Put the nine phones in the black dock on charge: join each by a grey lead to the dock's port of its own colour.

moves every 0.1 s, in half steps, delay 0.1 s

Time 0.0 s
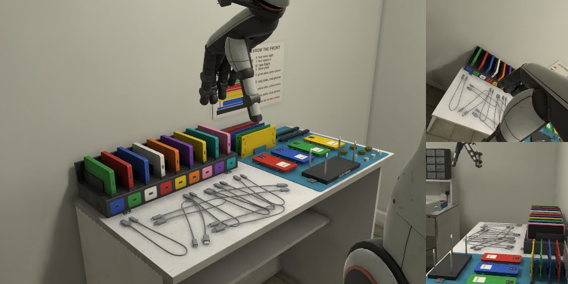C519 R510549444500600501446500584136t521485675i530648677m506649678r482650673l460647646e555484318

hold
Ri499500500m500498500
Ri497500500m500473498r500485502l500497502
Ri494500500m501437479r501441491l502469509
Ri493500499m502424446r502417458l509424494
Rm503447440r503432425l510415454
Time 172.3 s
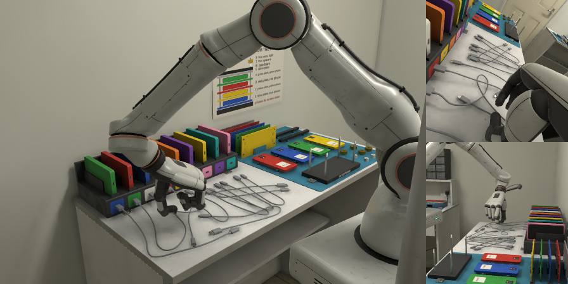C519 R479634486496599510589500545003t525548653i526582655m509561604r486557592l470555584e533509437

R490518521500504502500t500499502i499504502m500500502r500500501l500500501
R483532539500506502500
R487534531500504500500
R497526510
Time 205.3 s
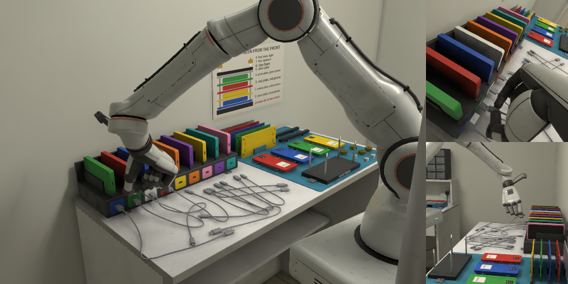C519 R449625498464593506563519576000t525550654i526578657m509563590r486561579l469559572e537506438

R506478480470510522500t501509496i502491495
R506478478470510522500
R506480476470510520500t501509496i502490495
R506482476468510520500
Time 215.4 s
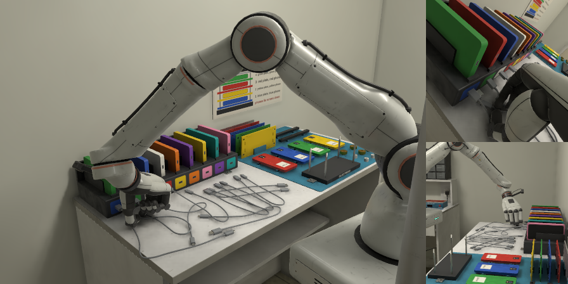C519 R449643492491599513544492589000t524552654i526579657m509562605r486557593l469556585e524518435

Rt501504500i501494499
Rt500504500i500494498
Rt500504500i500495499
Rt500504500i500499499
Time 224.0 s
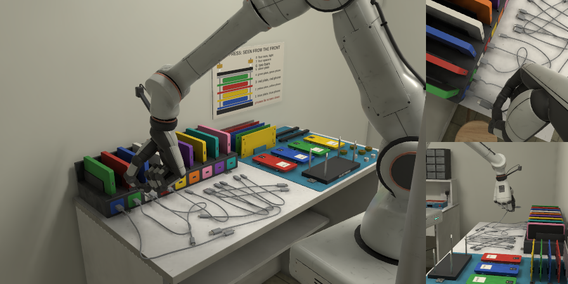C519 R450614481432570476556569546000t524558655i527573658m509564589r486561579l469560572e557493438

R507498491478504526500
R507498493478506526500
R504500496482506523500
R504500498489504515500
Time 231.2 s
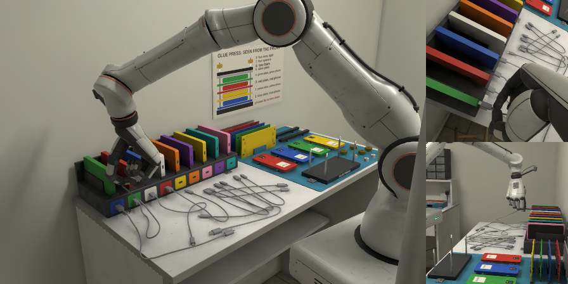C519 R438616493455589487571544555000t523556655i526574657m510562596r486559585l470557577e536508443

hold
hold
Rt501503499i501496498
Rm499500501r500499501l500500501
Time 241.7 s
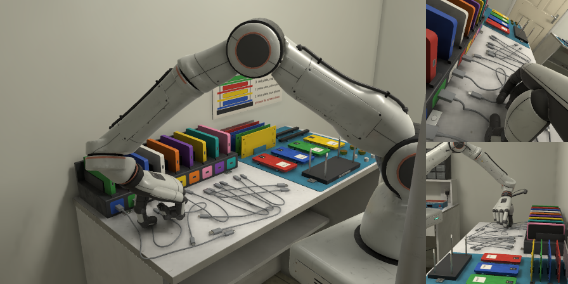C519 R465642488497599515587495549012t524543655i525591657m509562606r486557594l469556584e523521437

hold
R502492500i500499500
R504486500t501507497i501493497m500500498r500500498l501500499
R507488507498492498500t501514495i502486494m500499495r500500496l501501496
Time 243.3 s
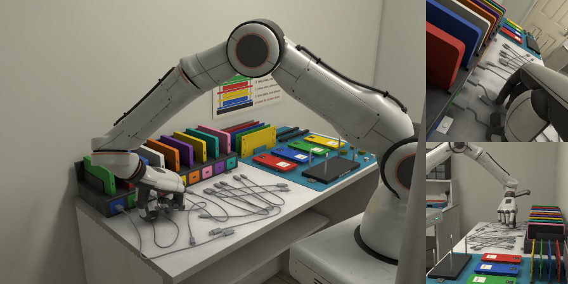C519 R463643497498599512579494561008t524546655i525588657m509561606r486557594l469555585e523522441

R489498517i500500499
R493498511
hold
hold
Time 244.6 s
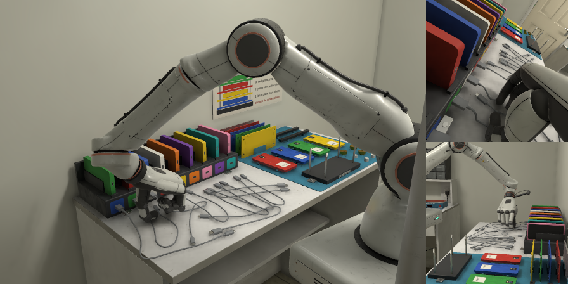C519 R464643496498599512579494561008t525546655i525588656m509561606r486557594l469555585e523521440

hold
hold
hold
Rt500505500i501496501
hold
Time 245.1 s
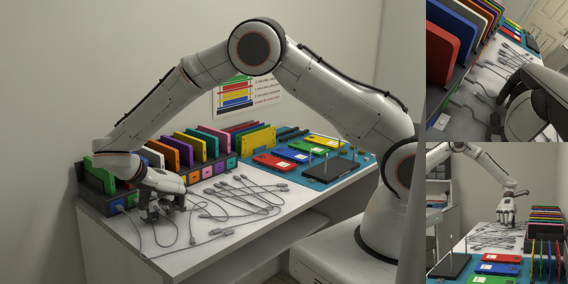C519 R465643495498599512579494561007t525546655i525588656m509561606r486557594l469555585e523521440

Ri500495500
Rt500503500i500494500
hold
Rt500503500i501495500
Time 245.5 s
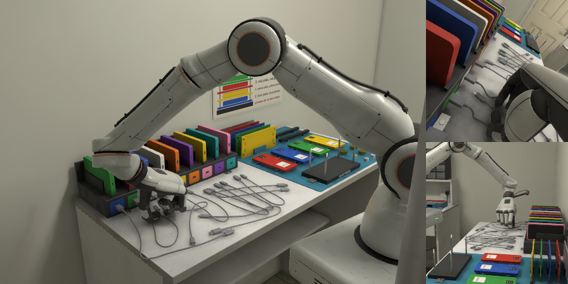C519 R465643495498599512579494561000t525551655i526582657m509561606r486557594l469555585e523521440

Rt500503500i501494500
Rt500504500i501494500
R502500498t499504500i500494499
Rt500504500i501495499
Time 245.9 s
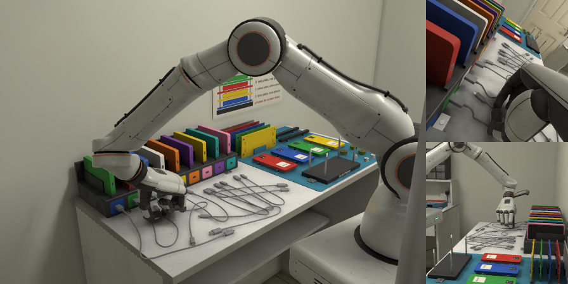C519 R465643495498599512579494561000t525555655i527575657m509561606r486557594l469555585e523521440

R502502498t500505499i500496498
Rt500505499
R504502500t500502499i500497498m500501499
Rt500504498i501495497m500500497r500501497l501500498
R504500500t501506497i502493496m500499495r500500496l501501496
Rt501506497m500500495r500500496
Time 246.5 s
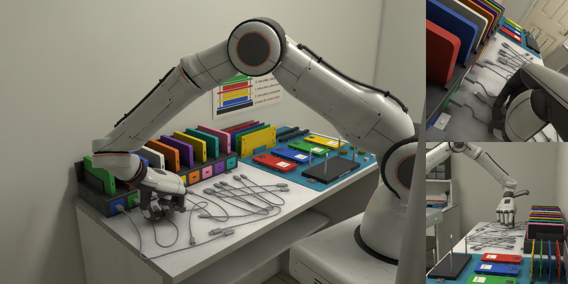C519 R465643495498599512579494561000t524557655i526574657m509562604r486557593l470555584e523521440

Ri501493496m500500495r500500496l501501496
Rm500500495r500500496l501501497
Rm500500496r500500496l501501497
Rm500500496r500501496l500501497
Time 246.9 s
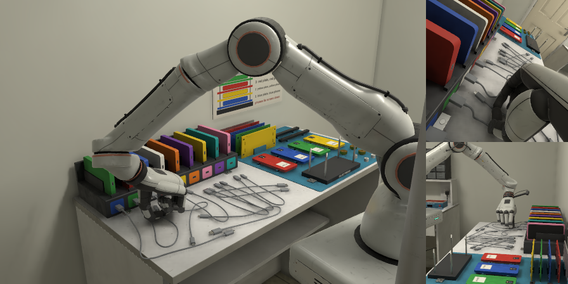C519 R465643495498599512579494561000t525557655i527574657m509561598r486557588l470557579e523521440

Rm500500496r499501496l500501497
Rm500500496r499501496l500501497
Rm500501496r499501496l500501497
R504498496500498500500t502513493i503487492m500502499r500502499l500500499
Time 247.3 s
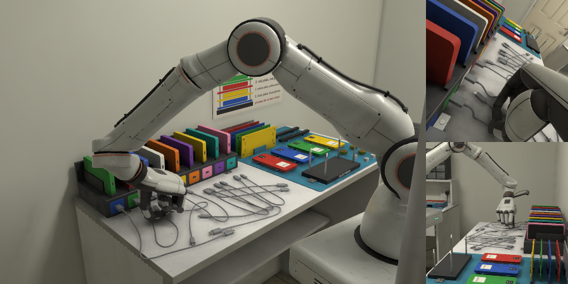C519 R465643495498599512579494561000t524557655i527573657m509562592r486558583l470558575e523521440

R505496492500494500500t503522487i505479485m500501501
R507492489500490500500t505528482i507473479m500501501r500502500
R510490481500484500500m500501499r499502498l500501499
R510494477500480500500
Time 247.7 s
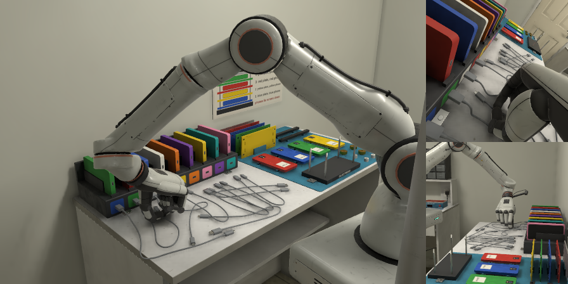C519 R465643493498599512577494564000t525558655i527573657m509563591r486560582l469558574e524519439

R510498477500480502500m500500498
R507500483500484500500l501500499
R507500489500490500500
R504502494500494500500
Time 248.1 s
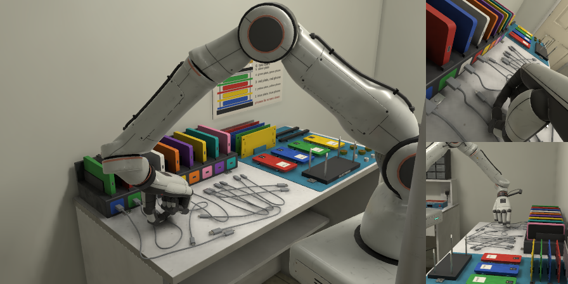C519 R467642489496599511567494574000t525558655i527573657m509564589r485561580l469560573e528514435

Rt504524485i506476483m500501499r500501498l500500499
Rt503520488i505480486m500501497r500501497l500501498
Rt502516491i503483489l500501498
Rt502513493i503486491r500501499
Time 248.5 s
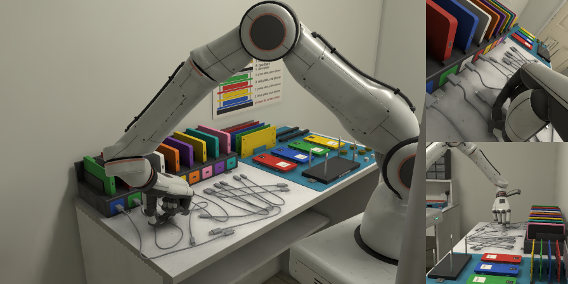C519 R467643488496599511565494576000t525557655i527573657m510564588r485562578l468560571e528514435

Rm500500501l501500501
Rr500500501l501499501
Rm500500502
Rt501511494i502489493m500499503r500499502l501499502
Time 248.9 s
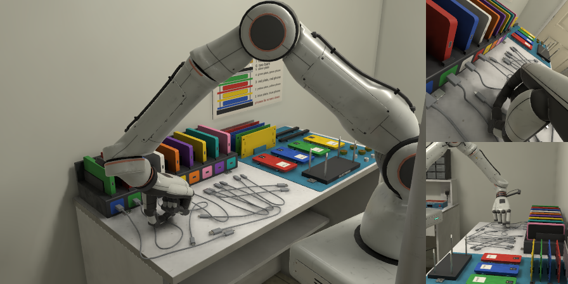C519 R467643488496599511565494576000t525557655i527573657m510565587r486562578l468560571e528514435

Rt500501497i500500496m499499508r500499505l501499504
Rt500491501i499511499m499497512r500499508l502497510
Rt500488500i498514500m499499514r500497508l501497510
Rt500489501i498512501r500498505
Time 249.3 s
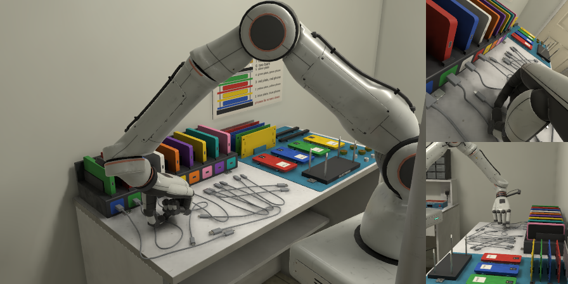C519 R467643488496599511565494576000t525553654i526580655m509562598r486560585l470557578e528514435

Rm500500503r500500503l501499504
Rt500499500i500501500m500500502r500500503l501500502
Rm500500501r500500503
Rl500500501
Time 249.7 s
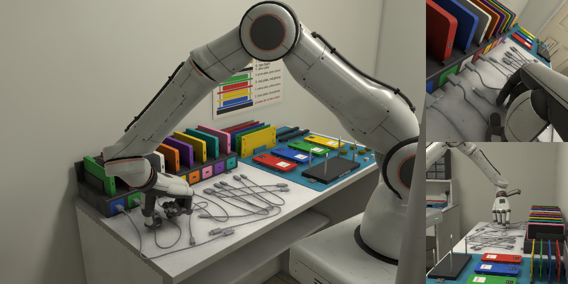C519 R467643488496599511565494576009t524545654i525588656m509562605r486559591l470556584e528514435

Rr500499502
R502494498
R502490498r500499502
R502482500500502500500
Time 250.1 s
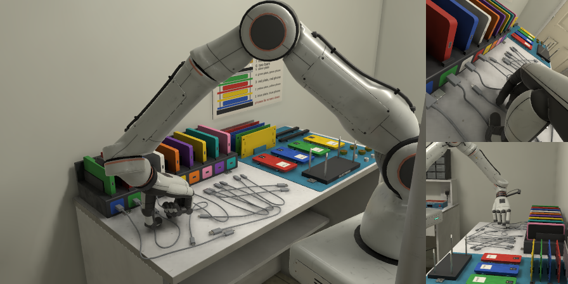C519 R467642488496599511565494576009t524545655i525588657m509562605r486558593l470556585e528513435

R500472504500504500500
R495468508500510500500
R491472513498516500500
R486482519498522500500
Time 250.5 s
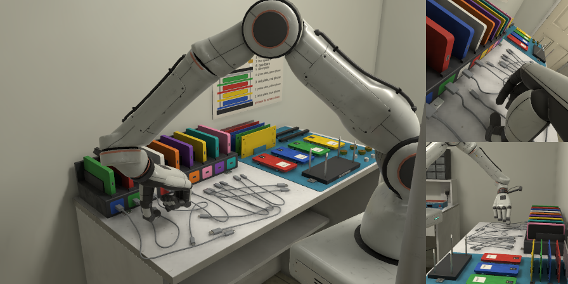C519 R466637489496599511569494572009t524545655i525588657m509562605r486557594l470556585e529512435

R486494523500528500500
R484500521500528500500
R486502519498524500500
R491500513498516500500
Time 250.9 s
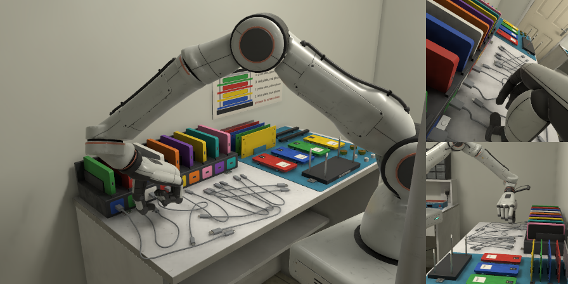C519 R462636494499599511582495558009t524545655i525588657m509562605r486557594l470556585e525519439

hold
R502498500
hold
hold
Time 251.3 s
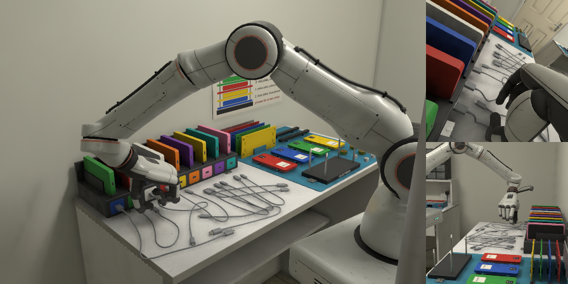C519 R462636495500599510584495553009t524545655i525588657m509562605r486557594l470556585e522523441

R496498506500498504500
R483500515497492510500
R478504518495490512500
R483506517495492512500
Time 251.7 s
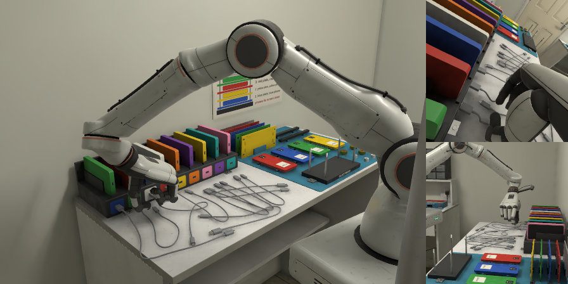C519 R459636497495599509583499556009t524545655i525588657m509562605r486557594l470556585e523522441

R489512511497494508500
R496518504
R506518502
R513508509
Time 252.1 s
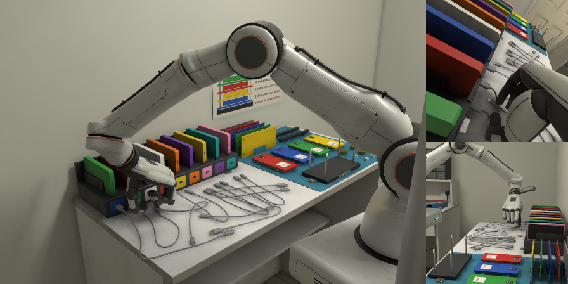C519 R456640499491599507581503559008t524545654i525588657m509562605r486557594l470556585e523523443

R519502514
R519500516
R515504511502500498500
R509508507504500494500
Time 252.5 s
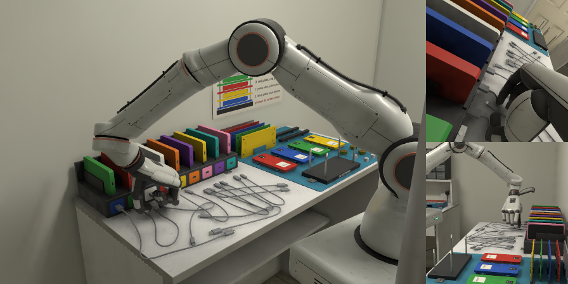C519 R459641502491599507581503559008t524545655i525588657m509562605r486557594l470556585e524522444

R504510500i499500500
R502508498
R502504498
hold
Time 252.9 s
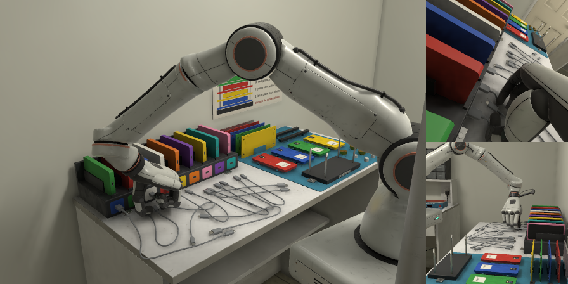C519 R460643502493599509581500559008t524545654i525588656m509562605r486557594l470556585e523524444

hold
hold
R502498502502504496500
R502496504503510490500
R500496506503508490500
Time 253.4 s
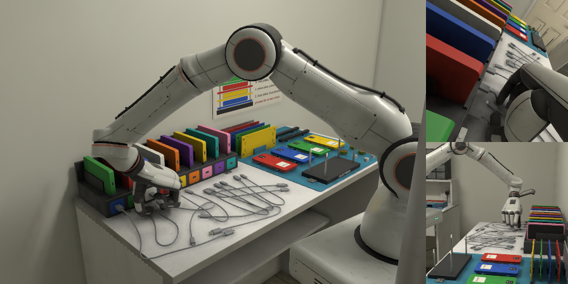C519 R460643502494599510581499558008t524545654i525588656m509562605r486557594l470556585e522525444

R499500508502504494500
R499500508
hold
Rt501500501
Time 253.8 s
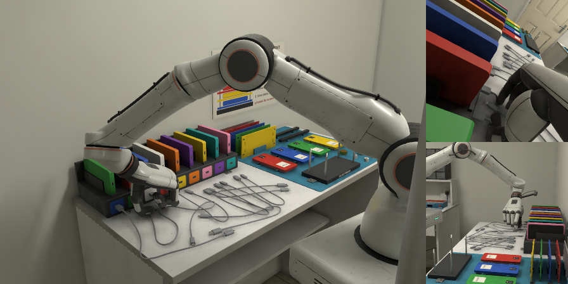C519 R460643503500599511583494555009t523545654i525588657m509562605r486557594l470556585e520529445

Rt502500501
hold
R500500504t501505500i500495500
R500502506500502502500
Ri501494500
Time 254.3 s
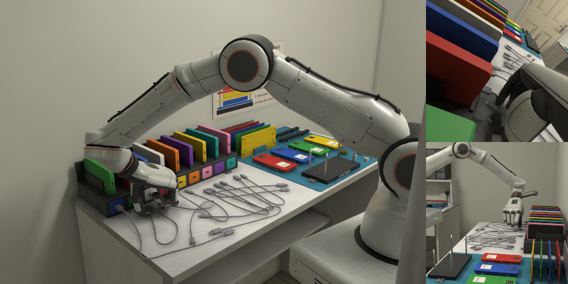C519 R459643504499599511583494555006t523547655i525587657m509562605r486557594l470556585e520529445

Rt502503500i501494499
Rt502503500i501494499
Rt502503500i501494499
R502502502t502504500i501495500
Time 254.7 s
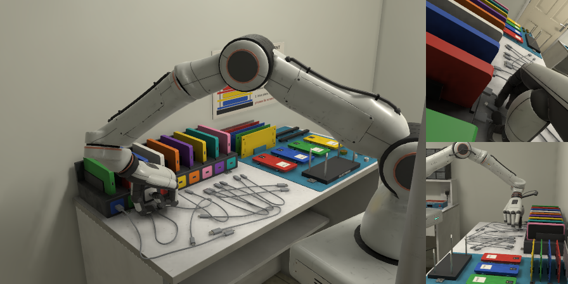C519 R459643504499599511584495555001t523549655i526581657m509562605r486557594l470556585e520529445

Rt502500500i500499500
Rt502503499i500497498m500500499r500500499l501500499
R504504502t502505498i500494497m500500496r500500496l501500496
Rt502507498i501493497m500500495
Rm500500495r500500496l501501496
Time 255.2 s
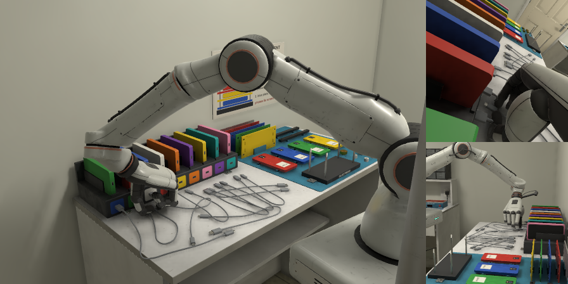C519 R459643504499599511584495555000t523550654i526579657m509562604r486557592l470556583e520529445

Rm500500495r500500496l501501496
R506500498m500500496r500500496
R510498495m500500496r500501496l500501497
R515496485500496500500m500500496r499501496l500501497
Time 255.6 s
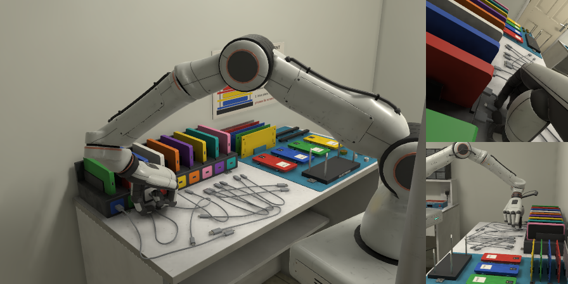C519 R459643504499599511584495555000t523550654i526577656m509562597r486557587l470557578e520529445

R516492473500492500500
R519482463500488500500t501505498i501496498m500501497r499501498l500501498
R523474458500488500500m500501499r500502499
R523472460500488500500m500500501r500502500l500500501
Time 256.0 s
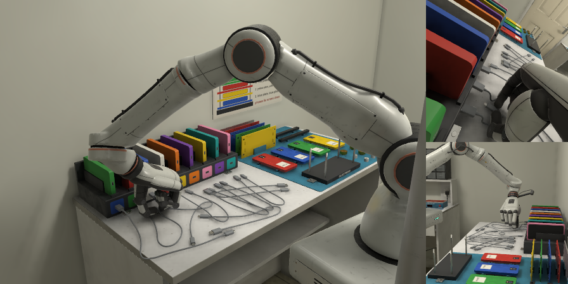C519 R462642499498599511580495559000t524550655i526578657m509562593r486558583l470558575e523523442

R519480469500492498500
R512488481498496498500
hold
Rt501505498i501495498m500501499r500501499l501500499
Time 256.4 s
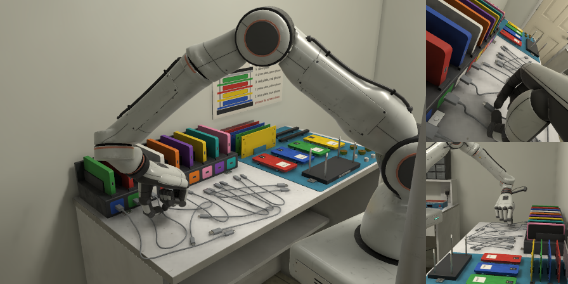C519 R466638492498599511576495564000t524551654i527577656m509562594r486560583l469558576e527516438

R504498500500500500500t500503499i500497499m500501498r500501498l501500498
Rm500500499r500500499l501500499
Rm499498499r500499501l500500501
Rt501503499m499500503
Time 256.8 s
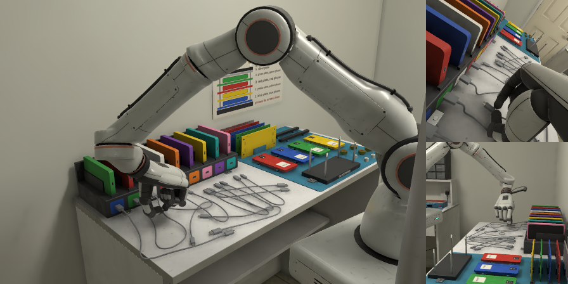C519 R466637492498599510576495564000t524551654i526577657m509563592r486560582l470558575e527516438

Rm499500503
hold
Rm500500503
hold
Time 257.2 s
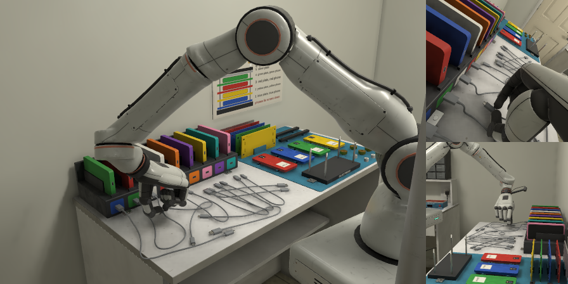C519 R466637492498599510576495564000t524552655i526577657m508562594r486559583l469558576e527516438

Rm500500503
Rm500500503
hold
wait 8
R493500509
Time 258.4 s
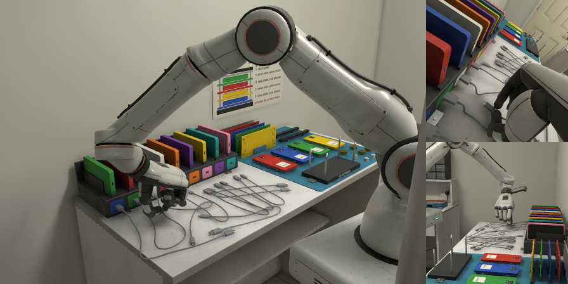C519 R466637492498599510576495564000t524552655i526577657m509561598r486559583l469558576e527516438

R486504519
R484510523
R488516519
R497516512
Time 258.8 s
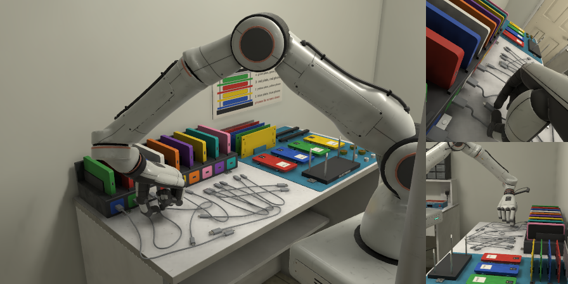C519 R463639496498599510576495564000t524552655i526577657m509561598r486559583l469558576e525519440

R504512506
R506508502
R504506500
Rm500500503
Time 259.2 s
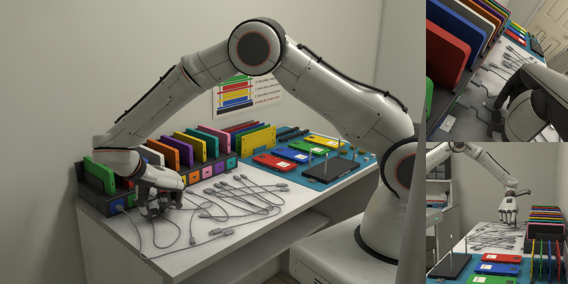C519 R463642497498599510576495564000t524551655i526577656m509561598r486559583l469558576e524521441

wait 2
Rt500502500i500499500m500501500
Rt500500501i500499500m500500499
Rt500499500i500501500
Rt500498499i500502500m500500499
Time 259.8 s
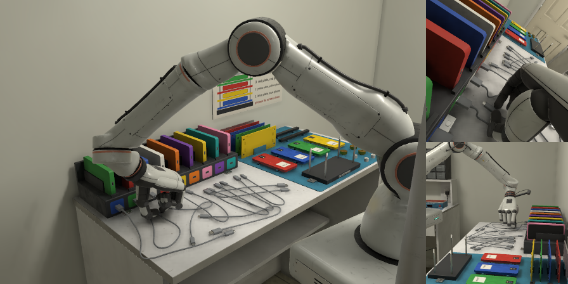C519 R463642497498599511576495564000t524551655i526577656m509561600r486559583l469558576e524521441

Rt500497499i499503500
Rt500496500i499504500
Rt500492500i498511500m500500502r500499503l500499502
Rt500493500i498511500m500500503r500498507l500500504
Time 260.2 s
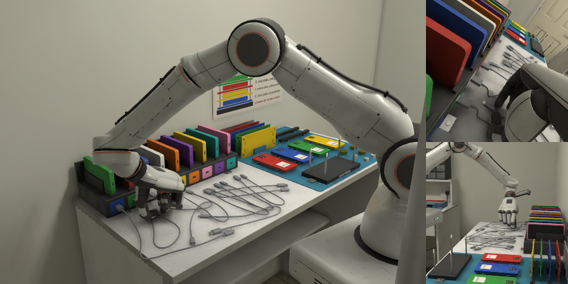C519 R463643497498599510576495564003t524547654i526581656m509561599r486559584l469558576e523521441

Rt500496500i499508500m500500503l500500504
Rm500500503r500499506l500500502
Rm500500503l500500502
Rr500500503l500500502
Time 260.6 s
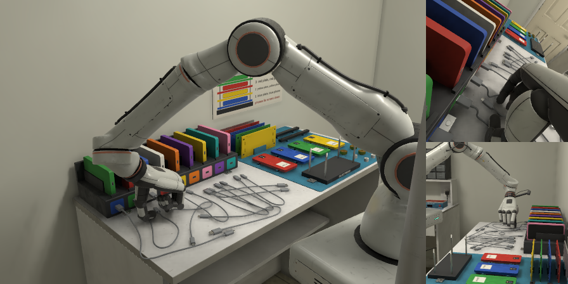C519 R463643497498599510576495564013t524542654i525591656m509561603r486557592l469558580e523521441

Rm500501502
R504500500l501499502
R506500502
hold
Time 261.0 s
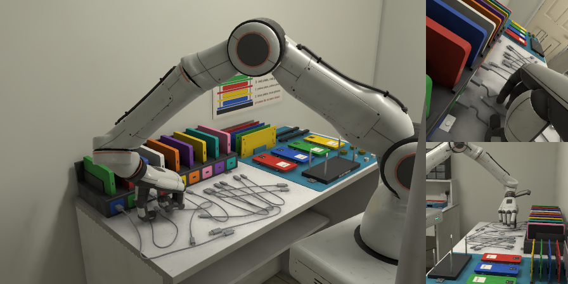C519 R463643497498599510576495564013t524542654i525591656m509562605r486557594l469557583e523521441

R506498502l501499501
R506498502
Rt501501500l500499501
hold
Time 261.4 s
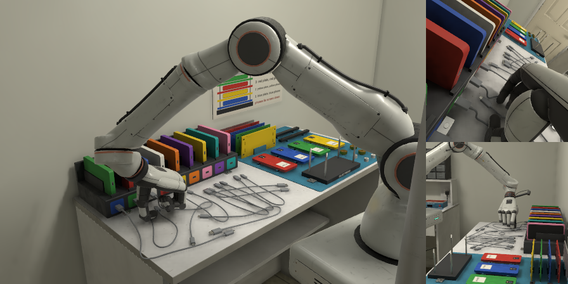C519 R464643498498599510576495564014t524542654i525591656m509562605r486557594l470556584e524521441

hold
R502496502493500509500
R502494502488498519500t500505498i501495498m500500498r500500498l501500499
R502492502484498521500t500501500i500498500m499500500r499500500l501500500
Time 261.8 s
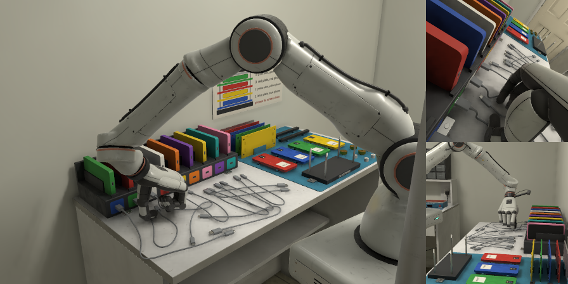C519 R463643498493599507576501565012t525543654i525591656m509562605r486557594l469555584e525520442

R500492502485496517500t500503499i500496499m500500499r500500499
R497494512491498511500t501510496i502490496m500500497r500501497l500501497
R495498518t500500501i500499500m500500501r500500501l500500501
R492498521t501505499i501495499m500500499r500500498l500500499
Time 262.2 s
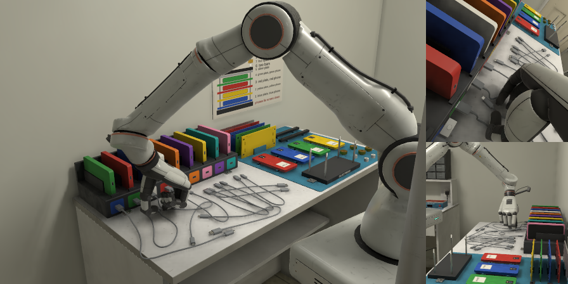C519 R462642499482598499574514565000t525551652i526583653m509562602r486557591l470556582e530514444

R494498520500500498500t499494503i499505503m500500503r500500502l500500502
R497500512504502494500l500500501
R498500506509506493500
R496502500511510487500i499503501
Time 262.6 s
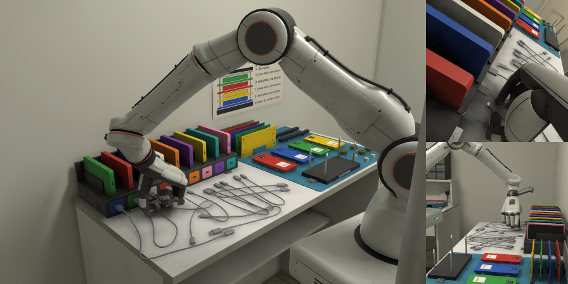C519 R461642503485599501576511565007t525546654i526586656m509562605r486557593l469556584e529517446

R496502498513510485500
R498502498509506491500i499502501
hold
hold
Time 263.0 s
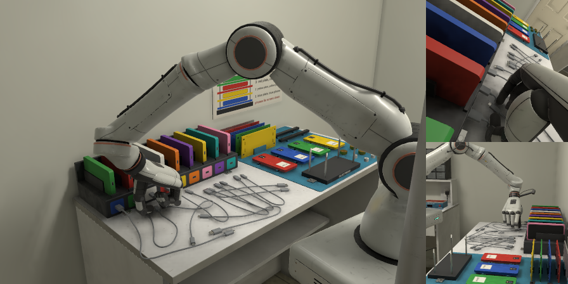C519 R460642503493599508580500561009t524545655i525588656m509562605r486557594l469556584e523523445

hold
R502500498502500498500t500504500i500498501
R502500498502504494500t500506500i500496500
R500502498502508494500i501495500
R500502500502506496500t500503500i501495500
